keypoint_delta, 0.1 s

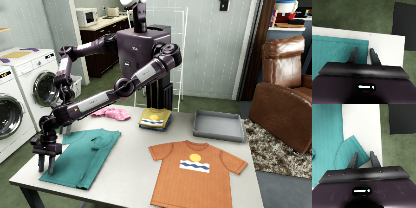R -514 689 874, -10 87 -49, -98 1 21, 36. L -493 691 614, -11 87 -49, -98 0 22, 36. Base. Camera 1513, -1 51 86, 100 1 0

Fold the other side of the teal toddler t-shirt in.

R500504500 L500504500500501500500501500
